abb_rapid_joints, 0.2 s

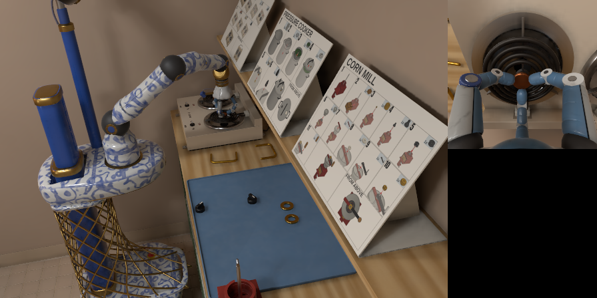R joints 18 47 61 90 -43 69 -9, 529 181 106, -1 0 -100, 49 87 0, 25, tips 0 -22 132, 19 10 132, -16 9 132. Torso joints 551. Base. Camera 264 -1654 1034, 11 85 -52, 98 -18 -8
MoveAbsJ [17.9,47.2,61.2,89.9,-42.9,69.3,-9.1], vmax, fine, tool0;
g_MoveTo 25.1;
Set_thumb [0.0,-22.2,132.2];
Set_index [18.6,9.7,132.3];
Set_middle [-16.2,8.7,132.3];
Set_torso [550.6];
Set_base [0.0,0.0,0.0];

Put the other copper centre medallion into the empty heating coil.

MoveAbsJ [17.6,47.7,60.6,90.2,-43.3,68.6,-8.9], vmax, fine, tool0;
g_MoveTo 10.5;
Set_thumb [0.0,-20.2,130.8];
Set_index [16.6,8.2,130.8];
Set_middle [-14.7,7.7,130.8];
